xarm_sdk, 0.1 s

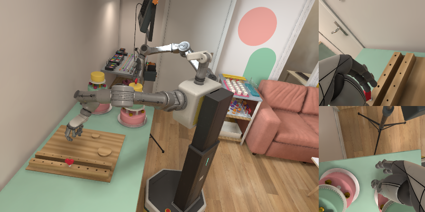R 734 25 342, 8 91 -41, -4 -41 -91, 45, tips 26 88 116, 35 145 115, 6 155 121, -23 146 116. L 372 708 181, 0 3 -100, 14 -99 -3, 43, tips 14 -21 134, 26 -81 136, 7 -80 135, -11 -43 71. Base. Camera -584 1141 1027, 55 -67 -50, -71 -69 15
right.set_servo_cartesian([733.7, 25.0, 341.5, -114.2, 0.0, -5.0])
right.set_gripper_position(371)
right.move_thumb(26.3, 88.1, 116.4)
right.move_index(35.1, 144.5, 115.0)
right.move_middle(5.6, 154.6, 121.1)
right.move_ring(-23.1, 146.0, 116.0)
left.set_servo_cartesian([372.3, 707.9, 181.4, -178.0, 0.0, 7.9])
left.set_gripper_position(355)
left.move_thumb(13.8, -21.1, 133.7)
left.move_index(25.7, -80.7, 135.6)
left.move_middle(6.9, -80.4, 135.3)
left.move_ring(-10.8, -43.3, 71.3)
base.move(0.0, 0.0, 0.0)

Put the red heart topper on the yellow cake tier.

right.set_servo_cartesian([733.8, 25.0, 341.7, -114.3, 0.0, -5.0])
right.set_gripper_position(369)
right.move_thumb(26.3, 89.0, 116.2)
right.move_middle(5.6, 154.8, 121.0)
right.move_ring(-23.1, 145.9, 116.1)
left.set_servo_cartesian([334.2, 745.0, 164.0, -177.6, 0.1, 13.9])
left.set_gripper_position(357)
left.move_thumb(13.4, -20.1, 134.1)
left.move_index(25.6, -80.4, 135.6)
left.move_middle(6.9, -80.5, 135.4)
left.move_ring(-10.8, -43.3, 70.7)
